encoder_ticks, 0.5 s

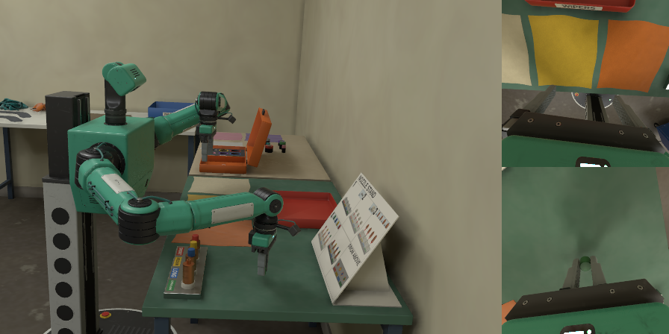R joints 83 55 -84 94 -94 91 -131, 618 -351 38, -1 0 -100, -18 -98 0, 20. L joints 112 50 -79 135 -60 99 -91, 351 181 239, 0 0 -100, 0 -100 0, 110. Torso joints 513. Base. Camera 684 -1715 713, -8 96 -26, 99 10 5
2996,2673,1091,3117,980,3082,559,20,3323,2618,1153,3579,1368,3178,1007,110,513,0,0,2048

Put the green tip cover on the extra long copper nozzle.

2991,2781,1104,3213,992,3090,548,15,3323,2618,1153,3579,1368,3179,1007,110,513,0,0,2048
